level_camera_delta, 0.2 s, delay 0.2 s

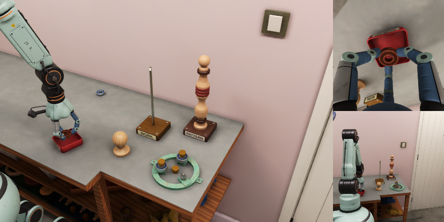R -392 715 885, 0 100 0, 11 0 99, 34, tips 0 -25 145, 22 13 146, -22 13 146. Base. Camera 1496, -1 57 82, 100 2 0

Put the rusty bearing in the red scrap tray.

R500528496500499500485t500528484i464479473m536478473 B500500500
